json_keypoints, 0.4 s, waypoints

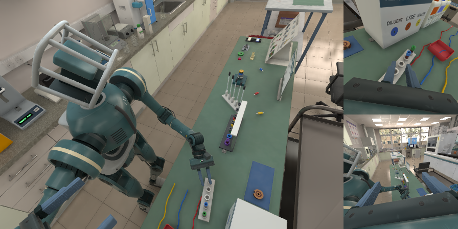R 308 -331 603, 38 92 -10, 92 -36 15, 110. L 498 -70 90, 37 -73 -57, -89 -45 0, 27. Base. Camera 512 -354 924, -27 60 -75, 95 28 -12
{"right": {"points": [262.9, -441.8, 615.8, 248.4, -307.9, 593.4, 368.1, -354.8, 613.0]}, "left": {"points": [454.0, 17.7, 159.0, 477.5, -80.4, 90.1, 519.1, -59.5, 90.2]}, "base": [0.0, 0.0, 0.000]}

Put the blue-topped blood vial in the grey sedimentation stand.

{"right": {"points": [262.9, -441.9, 615.7, 248.4, -308.0, 593.4, 368.0, -354.9, 613.0]}, "left": {"points": [463.4, -36.6, 145.0, 478.2, -136.8, 76.5, 521.5, -119.6, 76.5]}, "base": [-0.2, 0.3, 0.000]}
